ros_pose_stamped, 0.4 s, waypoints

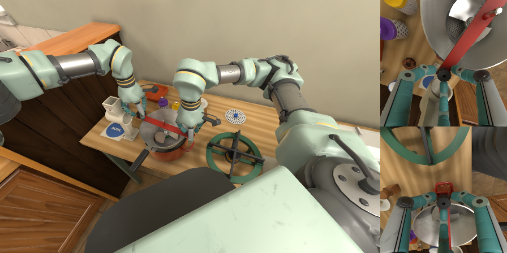R 371 -157 174, 0 0 -100, -12 99 0, 35, tips 0 -25 147, 22 13 146, -23 14 146. L 557 3 176, 0 1 -100, -97 -24 0, 35, tips 0 26 147, 22 -13 146, -22 -12 147. Base. Head -24 52. Camera 96 -32 604, 56 -25 -79, -41 -91 0
right_pose: {position: {x: 0.3707, y: -0.1573, z: 0.1741}, orientation: {x: 0.059, y: -0.998, z: 0.000, w: 0.001}}
right_gripper: {position: 0.0354}
right_thumb: {thumb_x: 0.0000, thumb_y: -0.0253, thumb_z: 0.1466}
right_index: {index_x: 0.0220, index_y: 0.0128, index_z: 0.1463}
right_middle: {middle_x: -0.0227, middle_y: 0.0135, middle_z: 0.1462}
left_pose: {position: {x: 0.5568, y: 0.0030, z: 0.1759}, orientation: {x: -0.786, y: 0.618, z: 0.002, w: 0.003}}
left_gripper: {position: 0.0346}
left_thumb: {thumb_x: 0.0000, thumb_y: 0.0257, thumb_z: 0.1470}
left_index: {index_x: 0.0216, index_y: -0.0128, index_z: 0.1464}
left_middle: {middle_x: -0.0218, middle_y: -0.0124, middle_z: 0.1471}
base: {forward: 0.0000, left: 0.0000, turn_left: 0.000}
head: {pan: -0.419, tilt: 0.906}

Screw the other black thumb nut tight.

right_pose: {position: {x: 0.3711, y: -0.1570, z: 0.1749}, orientation: {x: 0.577, y: -0.817, z: 0.000, w: 0.001}}
right_gripper: {position: 0.0364}
right_thumb: {thumb_x: 0.0000, thumb_y: -0.0258, thumb_z: 0.1466}
right_index: {index_x: 0.0217, index_y: 0.0126, index_z: 0.1463}
right_middle: {middle_x: -0.0225, middle_y: 0.0136, middle_z: 0.1462}
left_pose: {position: {x: 0.5570, y: 0.0031, z: 0.1759}, orientation: {x: -0.994, y: 0.111, z: 0.001, w: 0.003}}
left_gripper: {position: 0.0356}
left_thumb: {thumb_x: 0.0000, thumb_y: 0.0256, thumb_z: 0.1470}
left_index: {index_x: 0.0218, index_y: -0.0132, index_z: 0.1464}
left_middle: {middle_x: -0.0216, middle_y: -0.0125, middle_z: 0.1472}
base: {forward: 0.0004, left: 0.0002, turn_left: 0.000}
